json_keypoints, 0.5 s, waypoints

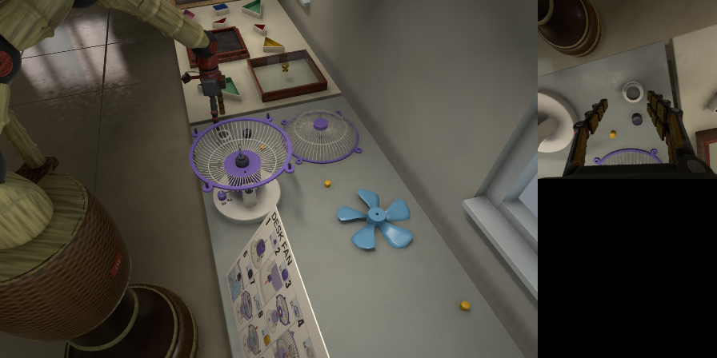R 384 571 874, 0 -2 -100, -13 99 -2, 79. Base. Camera 695 -426 1684, -9 66 -75, 99 9 -5
{"arm": {"points": [384.4, 572.8, 993.7, 390.4, 521.4, 874.7, 377.8, 619.8, 872.9]}, "base": [0.0, 0.0, 0.000]}

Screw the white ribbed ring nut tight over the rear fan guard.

{"arm": {"points": [385.2, 590.6, 948.8, 402.4, 544.2, 828.7, 368.0, 637.3, 828.8]}}
